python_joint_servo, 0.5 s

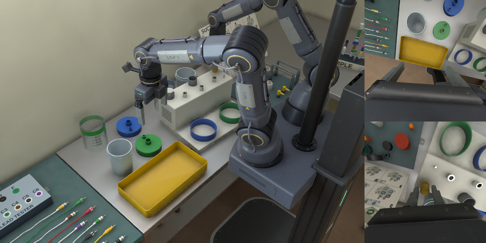R joints -39 48 -43 90 13 54 157, 509 -138 186, 0 0 -100, -36 93 0, 33. L joints 23 0 5 104 -20 71 -2, 350 379 317, 0 -1 -100, 17 -99 1, 110. Torso joints 580. Base. Camera -383 999 1121, 52 -54 -66, -72 -70 0
right.servo_j([-0.678, 0.833, -0.748, 1.571, 0.221, 0.946, 2.743])
right.gripper.move(0.033)
left.servo_j([0.406, 0.000, 0.094, 1.811, -0.348, 1.240, -0.040])
left.gripper.move(0.110)
torso.move(0.580)
base.move(0.000, 0.000, 0.000)

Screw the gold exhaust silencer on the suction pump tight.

right.servo_j([-0.595, 0.784, -0.606, 1.572, 0.078, 0.934, 2.259])
